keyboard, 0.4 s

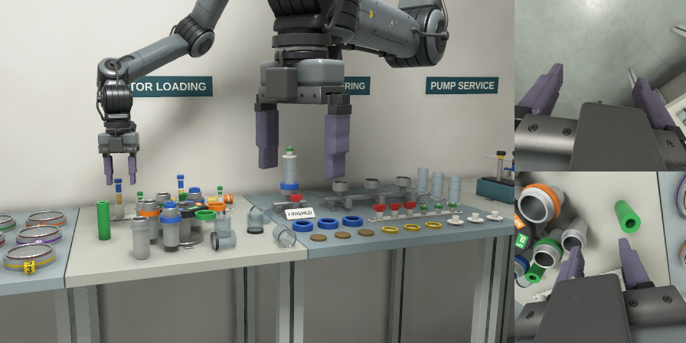R -355 238 1209, 1 100 0, -100 1 -9, 48. L 52 93 576, 0 100 0, -72 0 69, 94. Base. Camera 394, 0 18 98, 100 0 0

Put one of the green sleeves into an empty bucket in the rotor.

R> a44 f28 s13 q11
